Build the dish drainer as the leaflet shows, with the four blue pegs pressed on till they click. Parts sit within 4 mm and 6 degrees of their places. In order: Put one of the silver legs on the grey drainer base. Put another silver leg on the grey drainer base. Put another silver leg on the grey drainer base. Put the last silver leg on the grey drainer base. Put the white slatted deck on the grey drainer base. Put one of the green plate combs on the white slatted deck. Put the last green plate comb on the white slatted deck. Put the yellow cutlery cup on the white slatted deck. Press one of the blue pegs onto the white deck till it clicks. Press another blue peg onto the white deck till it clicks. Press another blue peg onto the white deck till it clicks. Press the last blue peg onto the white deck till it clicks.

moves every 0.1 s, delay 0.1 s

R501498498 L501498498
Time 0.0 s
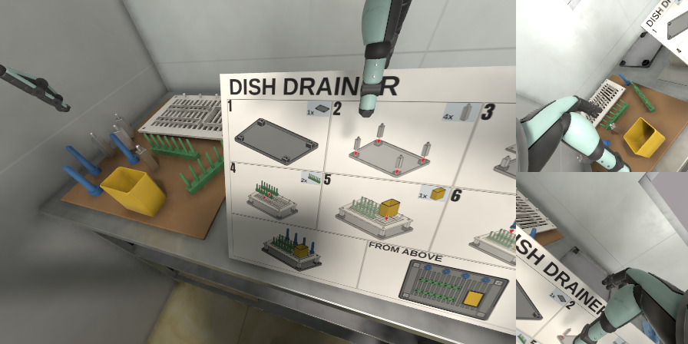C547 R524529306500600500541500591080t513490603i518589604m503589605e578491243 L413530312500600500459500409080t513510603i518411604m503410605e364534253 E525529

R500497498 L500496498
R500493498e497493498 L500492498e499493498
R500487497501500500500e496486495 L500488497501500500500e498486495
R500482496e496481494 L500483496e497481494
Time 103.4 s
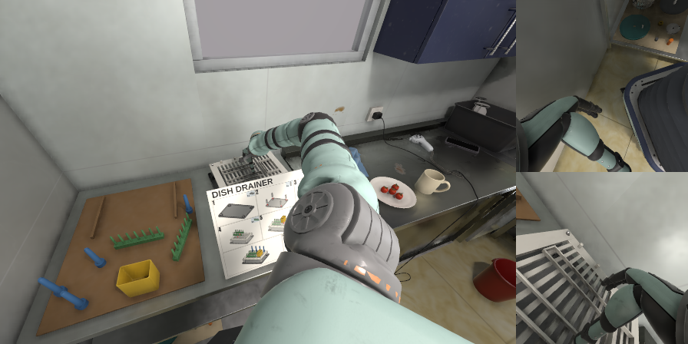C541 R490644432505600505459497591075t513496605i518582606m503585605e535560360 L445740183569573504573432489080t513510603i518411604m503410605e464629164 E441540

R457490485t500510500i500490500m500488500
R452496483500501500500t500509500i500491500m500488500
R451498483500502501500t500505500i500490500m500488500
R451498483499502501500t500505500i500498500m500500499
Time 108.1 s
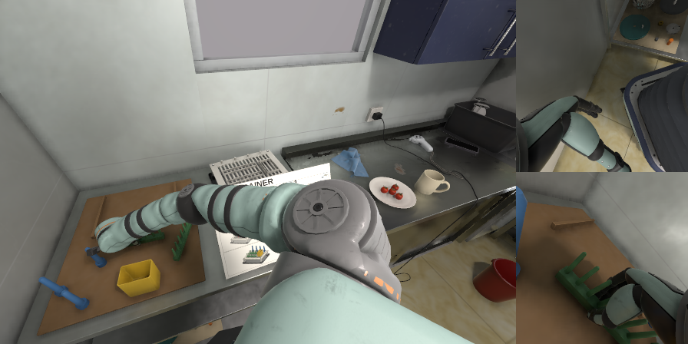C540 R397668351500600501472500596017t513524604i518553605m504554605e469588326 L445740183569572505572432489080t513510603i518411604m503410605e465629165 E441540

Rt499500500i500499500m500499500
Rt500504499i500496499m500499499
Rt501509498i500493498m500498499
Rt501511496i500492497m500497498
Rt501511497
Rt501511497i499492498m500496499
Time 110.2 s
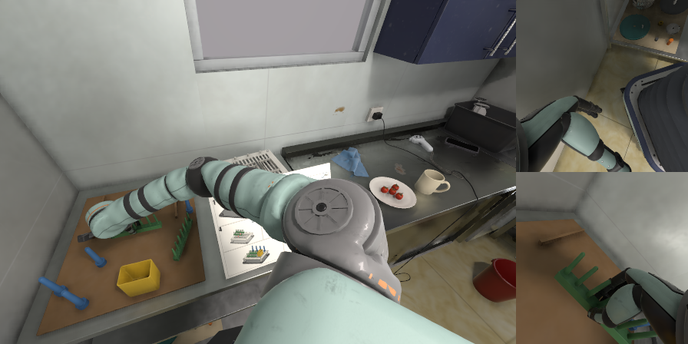C540 R398650353500600501472499596013t513525604i517551606m503552605e473578337 L445740183569572505572432489080t513510603i518411604m503410605e465629165 E441540

R523455521499498500500
R529462528
R533471533500498499500
R536479536
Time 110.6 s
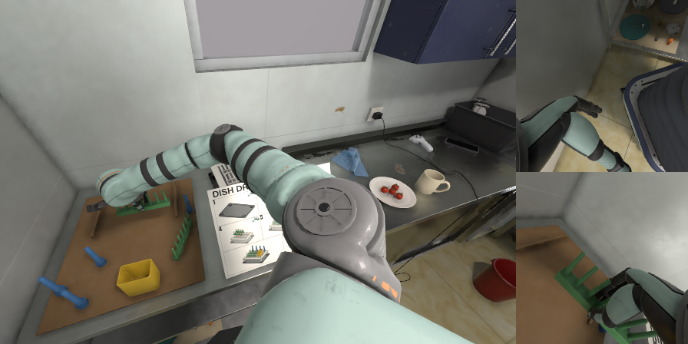C540 R411631365500600501469499595013t513525604i517551606m503552605e489563353 L445740183569572505572432489080t513510603i518411604m503410605e465629164 E441540

R539487537500498500500
R540494538
R539496538500498500500e537489511
R539497538500498499500e535489508
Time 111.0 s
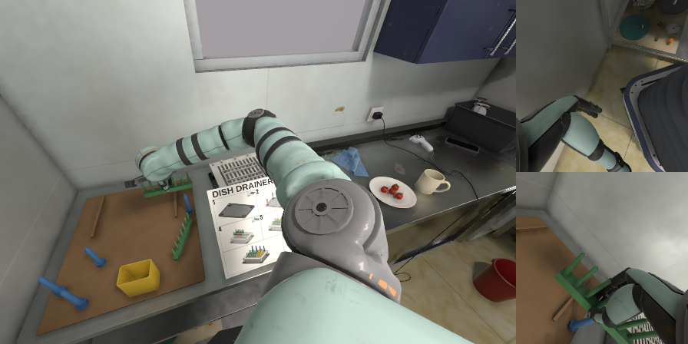C541 R426628380500600501467499594013t513525604i517551606m503552605e503560358 L445740183569572505572432489080t513510603i518411604m503410605e465629164 E441540

R539498538e533491506
R539499537500499500500e532492504
R540498537500498500500
R540497537500498500500
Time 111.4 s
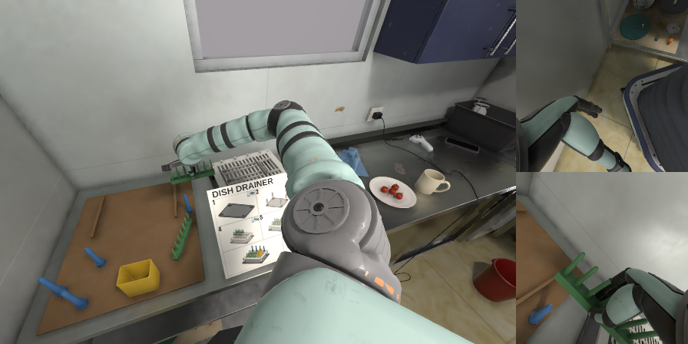C541 R443628397500600501464500593013t513525604i517551606m503552605e518556361 L445740183569572504572432489080t513510603i518411604m503410605e465629164 E441540

R539498537500498500500
R539498537500498500500
R539498537
R539498537501499500500
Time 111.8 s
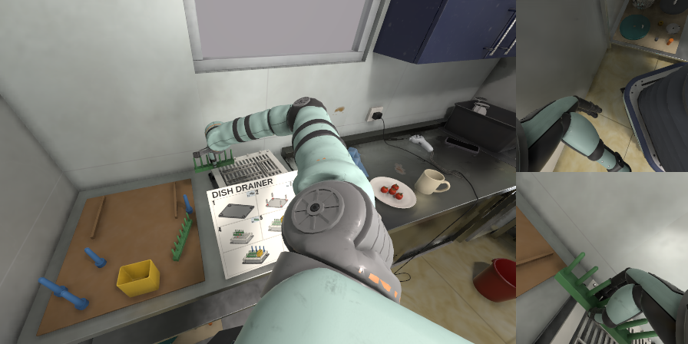C541 R462628416500600500461500592013t513525604i517551606m503552605e530553361 L445740183569573504573432489080t513510603i518411604m503410605e464629165 E441540

R538502536501498500500
R536508534
R529520528500499500500
R520530519
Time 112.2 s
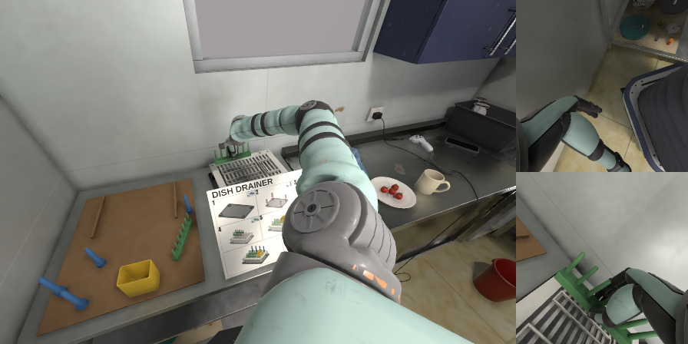C540 R477632430500600500460500592013t513525604i517551606m503552605e533555361 L445740183569573504573432489080t513510603i518411604m503410605e464629165 E441540

R511529510
R504523503
R501512499
hold
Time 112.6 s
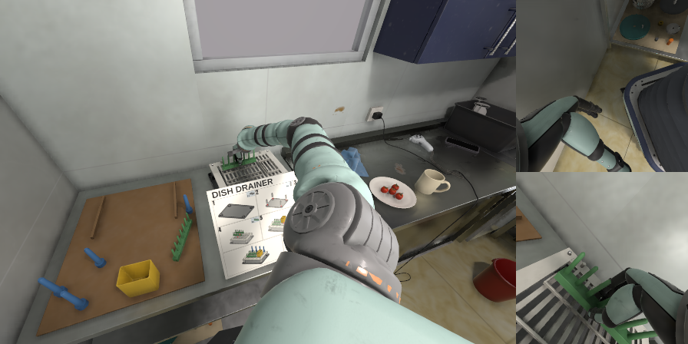C541 R481644434500600500459500591013t513525604i517551606m503552605e529566360 L445740183569572504572432490080t513510603i518411604m503410605e464629164 E441540

R500499498501500500500
hold
hold
hold
